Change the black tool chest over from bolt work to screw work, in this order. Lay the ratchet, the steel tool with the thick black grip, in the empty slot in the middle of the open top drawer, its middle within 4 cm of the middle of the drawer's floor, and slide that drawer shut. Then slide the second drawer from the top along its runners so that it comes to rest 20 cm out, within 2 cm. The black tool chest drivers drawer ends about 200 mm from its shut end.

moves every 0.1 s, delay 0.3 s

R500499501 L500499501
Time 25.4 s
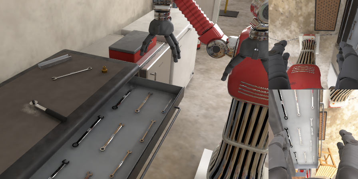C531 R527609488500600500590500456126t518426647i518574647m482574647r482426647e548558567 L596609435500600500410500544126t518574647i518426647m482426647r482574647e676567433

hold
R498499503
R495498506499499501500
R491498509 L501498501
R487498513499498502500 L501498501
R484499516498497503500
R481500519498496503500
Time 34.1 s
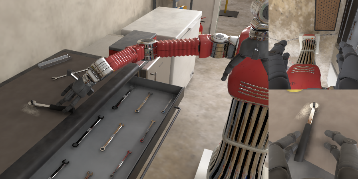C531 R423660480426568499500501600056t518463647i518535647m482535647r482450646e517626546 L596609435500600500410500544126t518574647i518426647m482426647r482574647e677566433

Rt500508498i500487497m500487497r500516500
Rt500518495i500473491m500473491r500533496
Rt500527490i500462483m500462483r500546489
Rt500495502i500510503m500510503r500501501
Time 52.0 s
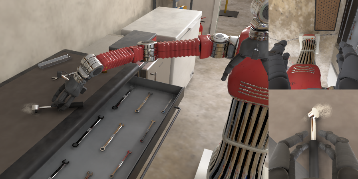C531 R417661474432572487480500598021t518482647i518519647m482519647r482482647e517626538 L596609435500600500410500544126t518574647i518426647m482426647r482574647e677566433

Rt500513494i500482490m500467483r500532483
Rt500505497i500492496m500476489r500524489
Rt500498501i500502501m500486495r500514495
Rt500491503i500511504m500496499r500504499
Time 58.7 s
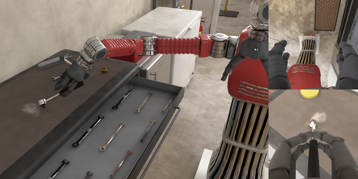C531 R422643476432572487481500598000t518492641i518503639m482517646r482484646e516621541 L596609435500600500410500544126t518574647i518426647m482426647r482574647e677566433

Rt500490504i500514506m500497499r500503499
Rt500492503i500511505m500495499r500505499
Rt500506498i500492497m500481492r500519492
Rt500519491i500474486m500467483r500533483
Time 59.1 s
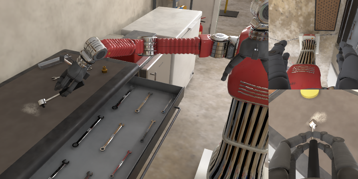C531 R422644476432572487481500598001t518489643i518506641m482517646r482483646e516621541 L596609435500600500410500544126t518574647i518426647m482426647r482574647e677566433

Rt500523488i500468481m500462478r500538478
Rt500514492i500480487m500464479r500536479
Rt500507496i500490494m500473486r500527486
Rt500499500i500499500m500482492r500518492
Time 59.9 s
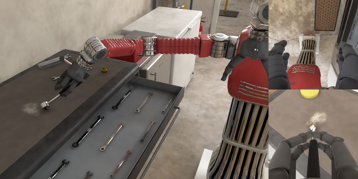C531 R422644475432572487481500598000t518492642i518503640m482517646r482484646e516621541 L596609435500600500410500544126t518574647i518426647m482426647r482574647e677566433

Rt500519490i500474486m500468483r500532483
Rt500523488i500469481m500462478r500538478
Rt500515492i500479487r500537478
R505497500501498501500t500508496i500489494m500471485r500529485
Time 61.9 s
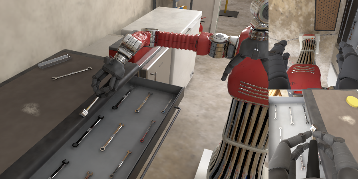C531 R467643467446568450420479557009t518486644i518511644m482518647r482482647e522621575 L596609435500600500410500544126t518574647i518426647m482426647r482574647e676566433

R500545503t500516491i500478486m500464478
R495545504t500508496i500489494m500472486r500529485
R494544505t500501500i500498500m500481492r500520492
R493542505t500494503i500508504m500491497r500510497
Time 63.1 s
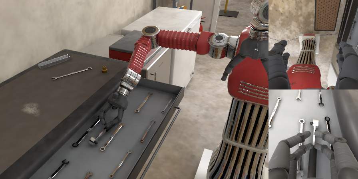C531 R468686470453567442413476542000t518491642i518506642m482506642r482494642e523623578 L596609435500600500410500544126t518574647i518426647m482426647r482574647e677566433

Rt500483504i500521506m500518505r500480506
Rr500475508
Ri500506501r500471510
Rt500500501i500502500r500468510
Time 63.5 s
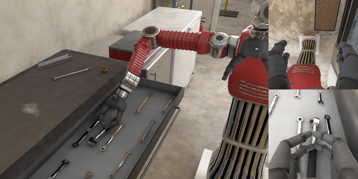C531 R467689470453566441413475542009t518486645i518511644m482512644r482497640e523624577 L597609435500600500410500544126t518574647i518426647m482426647r482574647e677566433

Rr500465510
Ri500499500m500499500r500462510
Rt500501500m500499500r500459510
R500514502r500459509
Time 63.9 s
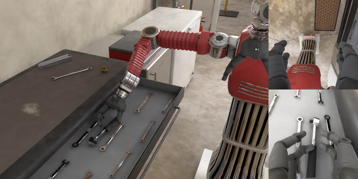C531 R467688470453566442413475542032t518476646i518524647m482524646r482494639e523624577 L597609435500600500410500544126t518574647i518426647m482426647r482574647e677566433

Rt500501500i500499500r500486503
Rr500503500
Rr500506500
R500501501r500508500
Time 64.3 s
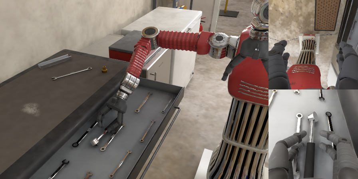C531 R467691471454567442413476542030t518477647i518523647m482523646r482464648e523624577 L596610435500600500410500544126t518574647i518426647m482426647r482574647e676566433

R499495501r500509499
R499488501501500501500r500509499
R502483499502500503500r500507498
R506484498503500506500r500504499
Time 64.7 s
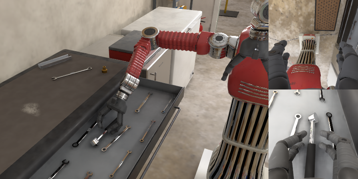C531 R467691471454567442412476542029t518477647i518523647m482523646r482468648e523624577 L596609435500600500410500544126t518574647i518426647m482426647r482574647e677566433

R513484495504500509500
R520482491504500509500t500499500i500501500m500501500r500499500
R528479484504501505500
R533477478504502499500
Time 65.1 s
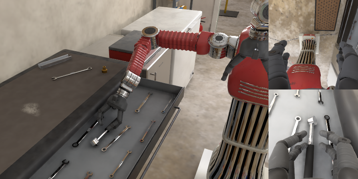C531 R468687470451567444414472541029t518477647i518523647m482523646r482477647e523624578 L596609435500600500410500544126t518574647i518426647m482426647r482574647e677566433

R535478470506503494500
R535480464508503491500
R537481460510504489500
R538481460511505489500e490508439
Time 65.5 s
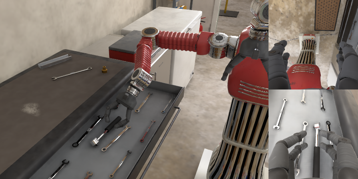C531 R478679464446566448416463541031t518477647i518524647m482523646r482476647e522624575 L596609435500600500410500544126t518574647i518426647m482426647r482574647e677566433

R538484462512505491500e494504435
R541486462513506492500e499502429
R543493465515507494500e505503425
R543497469517507497500e511499427
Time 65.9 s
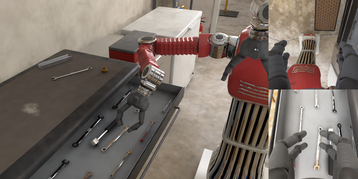C531 R495671447454581462414471541031t518476647i518524647m482524646r482476647e517629548 L596609435500600500410500544126t518574647i518426647m482426647r482574647e677566433

R543501473518506499500
R542503475518506500500e521493434
R541506477518506500500e525485437
R538505478517506501500e528481443
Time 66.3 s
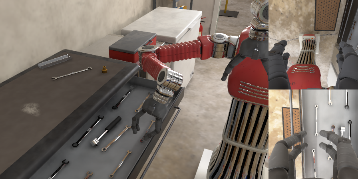C531 R510669435458589482415469542031t518476647i518524647m482524646r482476647e519629525 L596609435500600500410500544126t518574647i518426647m482426647r482574647e677566433

R533503482514505501500e528482450
R525502486511504501500e524487465
R514500494506502500500e514493481
R506499498e505497494
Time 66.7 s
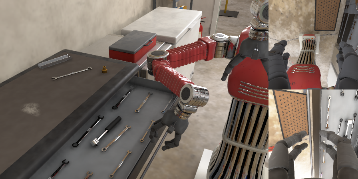C531 R529672425458590512419457540031t518476647i518524647m482524646r482476647e532623495 L596609435500600500410500544126t518574647i518426647m482426647r482574647e677566433

hold
hold
hold
hold
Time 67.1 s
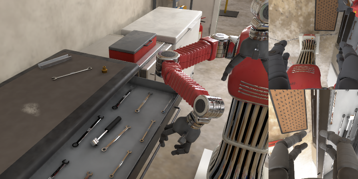C531 R534672423458588520420453538031t518476647i518524647m482524646r482476647e535620490 L596609435500600500410500544126t518574647i518426647m482426647r482574647e677566433

R498511501e499501502
R497524502e499501501
R496534503500501500500e500501500
R496537503e500506500
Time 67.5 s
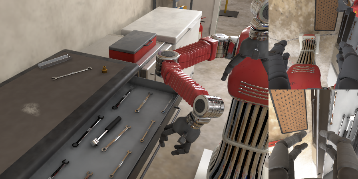C531 R533674422458589519420454538031t518476647i518524647m482524646r482476647e535621490 L596609435500600500410500544126t518574647i518426647m482426647r482574647e677566433

R494534504e499510501
R493526505
R489514506
R486505508
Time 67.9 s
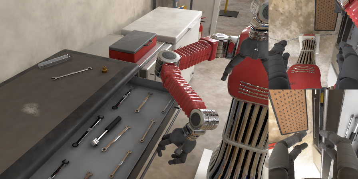C531 R532687423458588520421453539031t518476647i518524647m482524646r482476647e535621490 L596609435500600500410500544126t518574647i518426647m482426647r482574647e677566433

R482501510501500503500
R477501513503500506500m500502501
R467503517505501509500i500505502m500505502
R459504521506501512500i500506502m500506502
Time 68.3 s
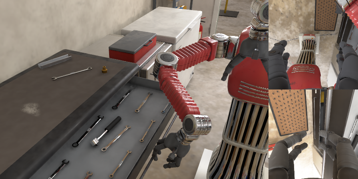C531 R527693425458589520420453539028t518476647i518521646m482521645r482476647e534624492 L596609435500600500410500544126t518574647i518426647m482426647r482574647e677566433

R455504523507500514500i500508502m500508503
R453504525507500515500i500508502m500508502
R452504525507500515500i500509502m500509502
R452503525507501515500i500509502m500510502
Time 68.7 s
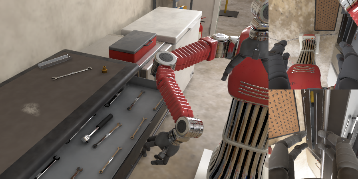C531 R512694433444578527430438534027t518476647i518520646m482520646r482476647e532625495 L596609435500600500410500544126t518574647i518426647m482426647r482574647e677566433

R453503524507501514500i500510502m500510502
R453502525507500514500
R452501525507500515500i500509502m500510502
R451500525507501515500i500509502
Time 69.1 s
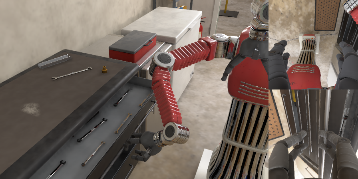C531 R493696442430562534444422527029t518476647i518522646m482522646r482476647e530627497 L596609435500600500410500544126t518574647i518426647m482426647r482574647e677566433

R452500525507501514500i500510502m500510502
R453499524506500513500
R457498523m500510502
R461497521501500504500m500510502
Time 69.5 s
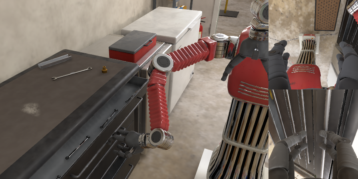C531 R477697450420546539459411520030t518476647i518522646m482522646r482476647e529629499 L596609435500600500410500544126t518574647i518426647m482426647r482574647e677566433

R469496517
R477495513
R485495509i500509501
R491496506
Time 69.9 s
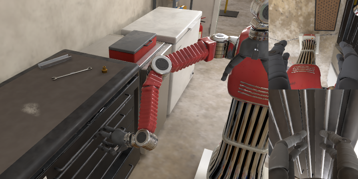C531 R459697459416537541467407516032t518476647i518524647m482524647r482476647e528633502 L596609435500600500410500544126t518574647i518426647m482426647r482574647e677566433

R493497504i500505501
R494497504m500505501
R494497504i500503501
R494497504m500504501
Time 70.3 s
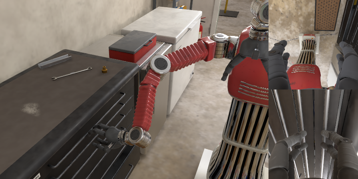C531 R455697461416536541467407516035t518476647i518528647m482527647r482476647e527633503 L596609435500600500410500544126t518574647i518426647m482426647r482574647e677566433

R494497504i500502501m500503501
Ri500502501
Rm500504501
Rm500504501
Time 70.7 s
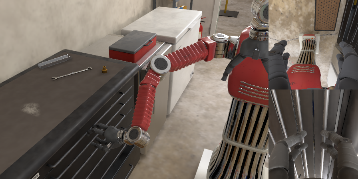C531 R454697461416536541468407516034t518476647i518526647m482526647r482476647e527633504 L596609435500600500410500544126t518574647i518426647m482426647r482574647e677566433

R497500503i500503501
R505504500500500500500i500502501m500504501
R513511497501500501500
R513524500501500503500i500499500m500499500
R506532507502500505500i500498499m500497499
R493527513502500504500i500497499m500496499
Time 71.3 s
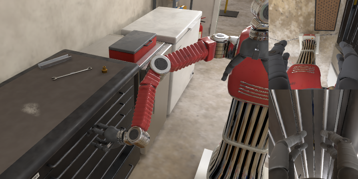C531 R455698461416535541468406516034t518476647i518527648m482528648r482476647e528634503 L596609435500600500410500544126t518574647i518426647m482426647r482574647e677566433

R484514513501500502500
R479505513
R480503512
R486507508
